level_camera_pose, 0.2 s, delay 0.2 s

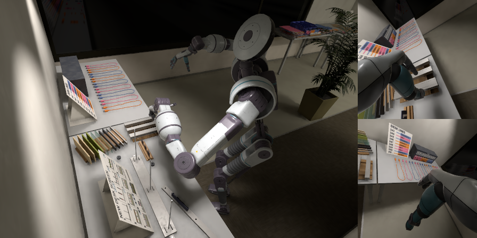R 77 799 1657, 0 100 0, -98 0 21, 119, tips 21 -14 152, 30 130 154, 6 130 155. L -89 1012 1223, 1 100 0, 59 -1 -81, 34, tips 22 -19 153, 22 -92 154, 8 -54 93. Base. Camera 1150, 5 63 78, 100 -8 0
R519700664500600500402500521119t500500500i500500500m500500500 L478753556501600500559499419034t500500500i500500500m500500500 B500500500

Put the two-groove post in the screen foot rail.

L483766561501600500546500411032t500497500i499499501m500500501
